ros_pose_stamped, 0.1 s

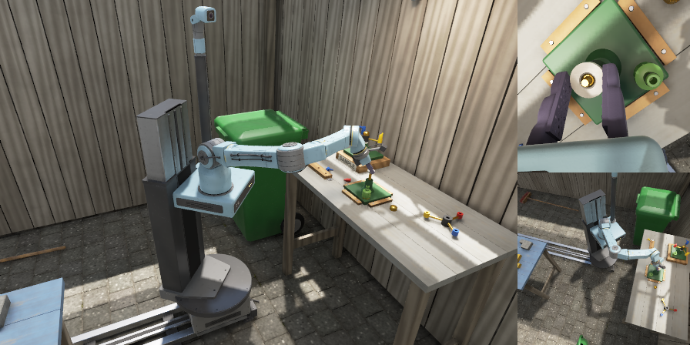R 737 154 128, 56 11 -82, 20 -98 0, 30. Base. Camera 656 -1247 832, -26 84 -48, 96 30 0
pose: {position: {x: 0.7371, y: 0.1536, z: 0.1282}, orientation: {x: -0.950, y: -0.095, z: -0.296, w: 0.030}}
gripper: {position: 0.0304}
base: {forward: 0.0000, left: 0.0000, turn_left: 0.000}

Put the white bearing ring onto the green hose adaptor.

pose: {position: {x: 0.7371, y: 0.1536, z: 0.1122}, orientation: {x: -0.950, y: -0.094, z: -0.296, w: 0.030}}
gripper: {position: 0.0000}
